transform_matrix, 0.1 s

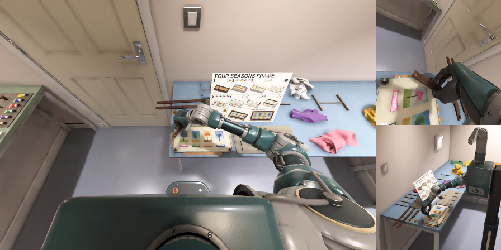R 446 34 866, 2 0 -100, 56 83 1, 15, tips 15 31 125, 24 61 125, 6 60 126, -10 41 57, -22 41 52. Base. Head 0 62. Camera 117 -3 1495, 47 0 -88, 0 -100 0
matrix: -0.825 0.565 0.019 0.446 0.565 0.825 -0.003 0.034 -0.017 0.008 -1.000 0.866; gripper: 0.015; thumb: 0.015 0.031 0.125; index: 0.024 0.061 0.125; middle: 0.006 0.060 0.126; ring: -0.010 0.041 0.057; little: -0.022 0.041 0.052
base: 0.000 0.000 0.000
head: 0.001 1.081

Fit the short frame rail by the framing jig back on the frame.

matrix: -0.964 0.265 0.009 0.417 0.265 0.964 0.003 0.052 -0.008 0.005 -1.000 0.865; gripper: 0.000; thumb: 0.016 0.047 0.120; index: 0.023 0.053 0.123; middle: 0.005 0.052 0.122; ring: -0.011 0.042 0.056; little: -0.022 0.042 0.051
